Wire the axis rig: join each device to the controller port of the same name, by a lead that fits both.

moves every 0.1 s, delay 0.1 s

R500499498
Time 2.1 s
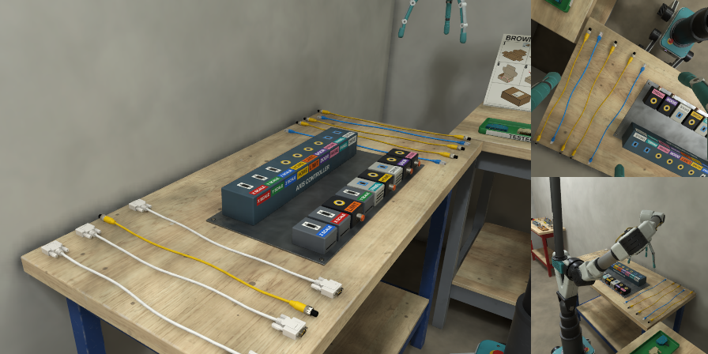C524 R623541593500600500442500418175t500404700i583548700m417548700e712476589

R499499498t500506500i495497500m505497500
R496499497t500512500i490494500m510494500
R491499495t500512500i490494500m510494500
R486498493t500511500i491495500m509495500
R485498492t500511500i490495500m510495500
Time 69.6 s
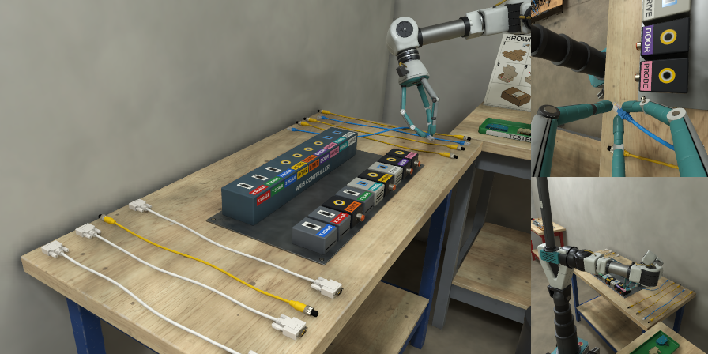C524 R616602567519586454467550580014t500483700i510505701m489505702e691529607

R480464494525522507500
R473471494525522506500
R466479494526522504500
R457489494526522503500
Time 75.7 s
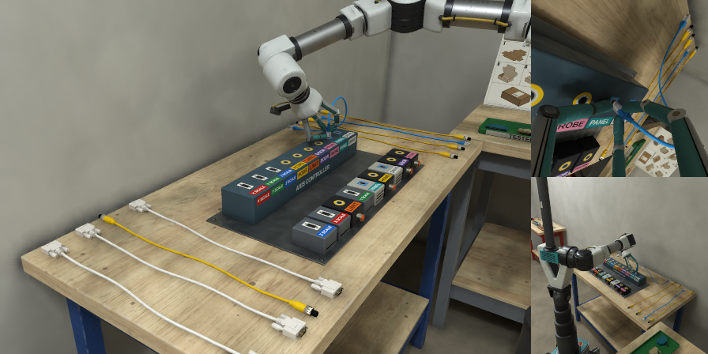C524 R547603570544566561537425555015t500483700i510506702m489505702e591520559

hold
hold
hold
hold
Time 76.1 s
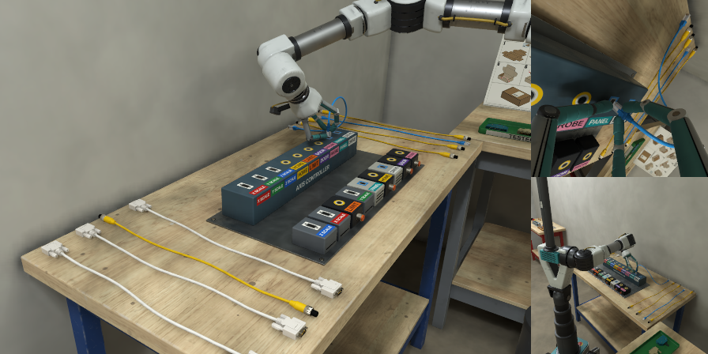C524 R547603570545566561536425555015t500483700i510506702m489505702e591520558

R501499499501500502500
R501499498501501504500
R501500498501501505500
R501501497501501505500
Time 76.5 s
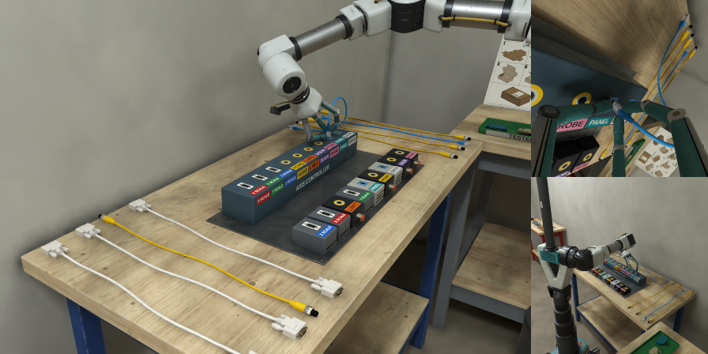C524 R547603570544566561537425554015t500483700i510506702m489505702e591520559

R501502497
R501503498
hold
hold
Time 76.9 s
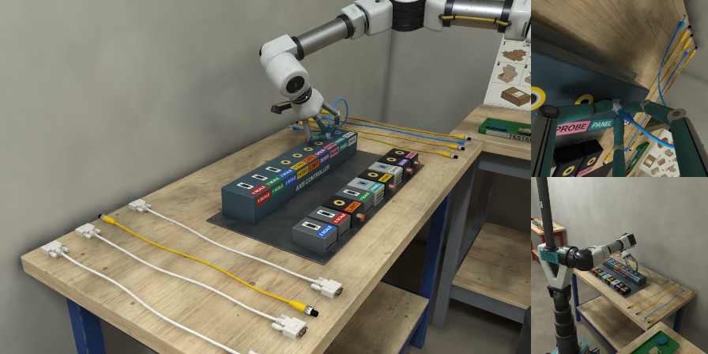C524 R546604570541567561541426554015t500483700i510506702m489505702e592520560

hold
hold
R501501499
R501502499500500501500
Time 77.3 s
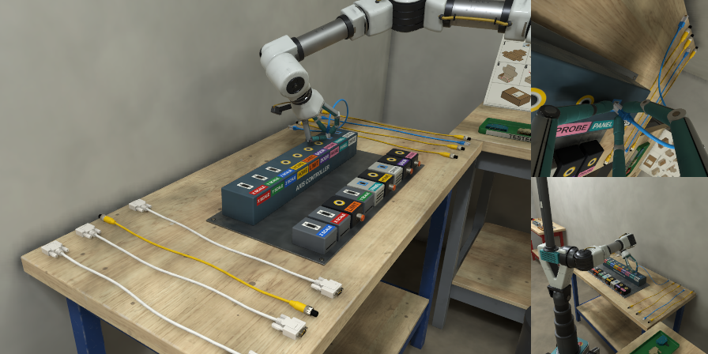C524 R547605570541567561541426554014t500483699i510506702m489506702e592520560

R501503499498500502500
R501503500495500504500
R502501502490500507500t500497501
R503499503485499510500t500496501
